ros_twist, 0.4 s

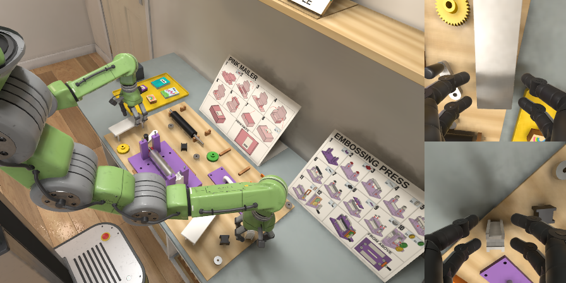R 500 -442 66, 0 0 -100, -75 67 0, 41, tips 18 -28 147, 18 28 146, -18 28 146, -18 -28 147. L 448 225 83, -1 0 -100, -12 99 0, 66, tips 19 41 146, 18 -41 146, -18 -40 146, -18 41 146. Base. Camera 119 -595 895, 47 48 -74, 78 -63 9

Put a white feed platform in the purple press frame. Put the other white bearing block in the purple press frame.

right_twist: {linear: {x: 0.001, y: -0.001, z: -0.023}, angular: {x: 0.00, y: 0.01, z: -0.01}}
right_gripper: {position: 0.041}
right_thumb: {thumb_x: 0.000, thumb_y: 0.000, thumb_z: 0.000}
right_index: {index_x: 0.000, index_y: 0.000, index_z: 0.000}
right_middle: {middle_x: 0.000, middle_y: 0.000, middle_z: 0.000}
right_ring: {ring_x: 0.000, ring_y: 0.000, ring_z: 0.000}
left_twist: {linear: {x: 0.000, y: 0.000, z: -0.021}, angular: {x: 0.00, y: 0.00, z: 0.00}}
left_gripper: {position: 0.066}
left_thumb: {thumb_x: 0.000, thumb_y: 0.000, thumb_z: 0.000}
left_index: {index_x: 0.000, index_y: 0.000, index_z: 0.000}
left_middle: {middle_x: 0.000, middle_y: 0.000, middle_z: 0.000}
left_ring: {ring_x: 0.000, ring_y: 0.000, ring_z: 0.000}
cmd_vel: {linear: {x: 0.000, y: 0.000}, angular: {z: 0.000}}
